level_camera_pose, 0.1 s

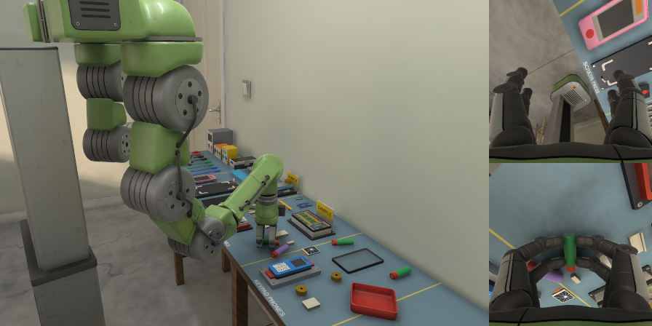R 68 575 949, 2 100 10, 14 -10 99, 12, tips 18 -15 130, 18 14 131, -18 14 131, -18 -14 131. L -298 451 1384, 0 100 0, 100 0 -7, 126, tips 18 74 147, 18 -74 147, -18 -74 147, -18 74 147. Base. Camera 580, 0 32 95, 100 0 0
R517644487502600510514490599012t500500500i500500500m500500500r500500500 L426613596500600500600500493126t500500500i500500500m500500500r500500500 B500500500

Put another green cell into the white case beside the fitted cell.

R517644487502600510514490599000t500505497i500490495m500490495r500511494
